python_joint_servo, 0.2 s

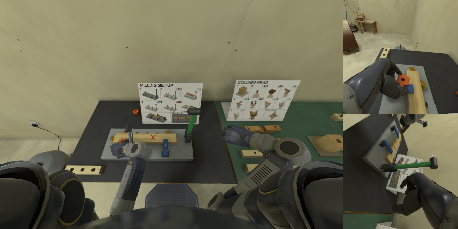R joints 56 -3 -8 130 53 -110 -108, 343 -271 202, 56 -15 -82, 26 96 0, 36, tips 15 11 124, 15 82 126, 6 43 74, -10 40 66, -21 39 59. L joints 20 -21 -34 112 -63 -84 136, 352 279 100, 61 21 -76, 33 -94 0, 22, tips 15 -20 125, 15 -69 125, 7 -45 63, -10 -43 56, -22 -42 51. Torso joints 714. Base. Head 0 54. Camera 104 0 715, 58 0 -81, 0 -100 0
right.servo_j([0.980, -0.060, -0.139, 2.264, 0.925, -1.919, -1.889])
right.gripper.move(0.036)
right.move_thumb(0.015, 0.011, 0.124)
right.move_index(0.015, 0.082, 0.126)
right.move_middle(0.006, 0.043, 0.074)
right.move_ring(-0.010, 0.040, 0.066)
right.move_little(-0.021, 0.039, 0.059)
left.servo_j([0.351, -0.372, -0.591, 1.947, -1.105, -1.471, 2.368])
left.gripper.move(0.022)
left.move_thumb(0.015, -0.020, 0.125)
left.move_index(0.015, -0.069, 0.125)
left.move_middle(0.007, -0.045, 0.063)
left.move_ring(-0.010, -0.043, 0.056)
left.move_little(-0.022, -0.042, 0.051)
torso.move(0.714)
base.move(0.000, 0.000, 0.000)
head.move(-0.001, 0.950)

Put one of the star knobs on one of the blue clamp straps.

right.move_thumb(0.016, 0.011, 0.124)
left.servo_j([0.351, -0.373, -0.583, 1.913, -1.111, -1.454, 2.389])
left.gripper.move(0.007)
left.move_thumb(0.017, -0.036, 0.121)
left.move_index(0.017, -0.054, 0.121)
left.move_ring(-0.010, -0.044, 0.056)
